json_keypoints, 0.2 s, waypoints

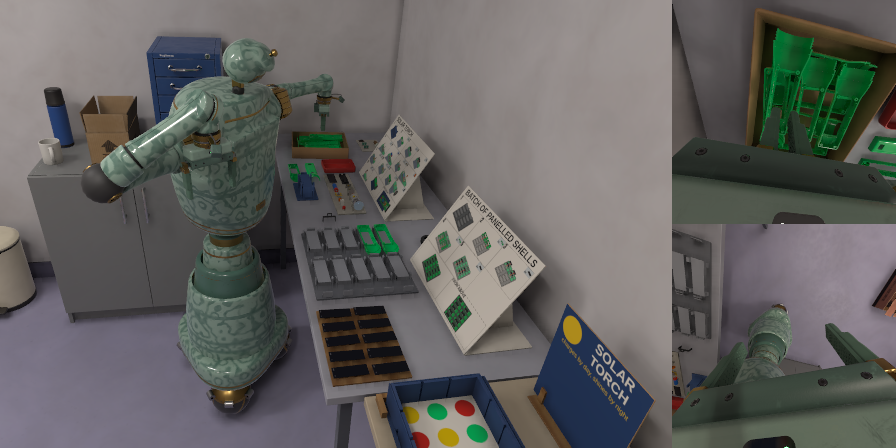R 238 -363 317, 1 1 -100, -43 -90 -1, 110. L 25 767 101, -2 3 -100, 47 -88 -4, 13. Base. Camera 965 -1279 895, -33 80 -51, 91 41 6
{"right": {"points": [235.8, -364.2, 437.1, 265.5, -304.6, 318.0, 209.6, -422.0, 316.3]}, "left": {"points": [27.8, 762.7, 220.7, 33.1, 752.3, 100.2, 17.8, 781.1, 101.4]}, "base": [0.0, 0.0, 0.000]}

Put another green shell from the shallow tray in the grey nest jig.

{"right": {"points": [235.8, -364.2, 437.0, 265.4, -304.8, 317.8, 209.5, -422.1, 316.2]}, "left": {"points": [26.2, 765.2, 214.3, 30.6, 756.4, 93.6, 14.7, 784.8, 95.3]}}
